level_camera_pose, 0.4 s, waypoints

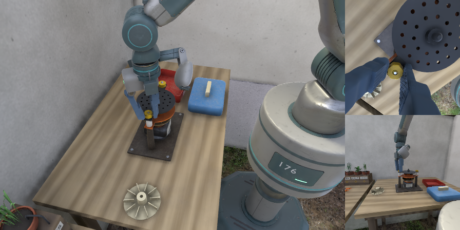R -58 450 480, 4 100 1, 95 -4 30, 24. Base. Camera 620, 0 69 72, 100 0 0
R485613370504600501595496530024 B500500500

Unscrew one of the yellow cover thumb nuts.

R484613372502600504537496593000
